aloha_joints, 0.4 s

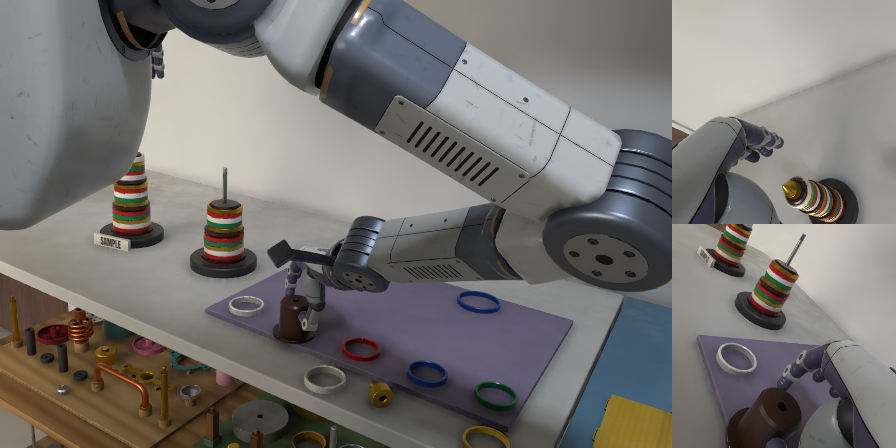R joints -10 67 -37 120 -6 -17 65, 399 -231 52, 23 26 -94, 87 38 32, 69, tips 16 17 107, 21 81 125, 4 122 120, -14 111 116, -28 95 101. L joints 83 31 -72 94 53 -86 58, 640 109 338, 0 0 -100, -100 0 0, 96, tips 15 12 123, 21 -106 124, 4 -106 125, -13 -107 122, -28 -104 102. Torso joints 801. Base. Camera -427 -375 468, 94 11 -32, 14 -99 7
[1.455, 0.548, -1.258, 1.641, 0.930, -1.493, 1.015, 1.00, 0.015, 0.012, 0.123, 0.021, -0.106, 0.124, 0.004, -0.106, 0.125, -0.013, -0.107, 0.122, -0.028, -0.104, 0.102, -0.175, 1.174, -0.639, 2.101, -0.099, -0.289, 1.142, 0.72, 0.016, 0.017, 0.107, 0.021, 0.081, 0.125, 0.004, 0.122, 0.120, -0.014, 0.111, 0.116, -0.028, 0.095, 0.101, 0.801, 0.000, 0.000, 0.000]

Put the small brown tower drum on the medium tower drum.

[1.454, 0.548, -1.258, 1.641, 0.930, -1.493, 1.016, 1.00, 0.015, 0.012, 0.123, 0.021, -0.106, 0.124, 0.004, -0.106, 0.125, -0.013, -0.107, 0.122, -0.028, -0.104, 0.102, -0.178, 1.161, -0.641, 2.088, -0.107, -0.283, 1.137, 0.76, 0.016, 0.017, 0.107, 0.021, 0.082, 0.125, 0.004, 0.130, 0.119, -0.014, 0.120, 0.115, -0.029, 0.101, 0.101, 0.801, 0.000, 0.000, 0.000]
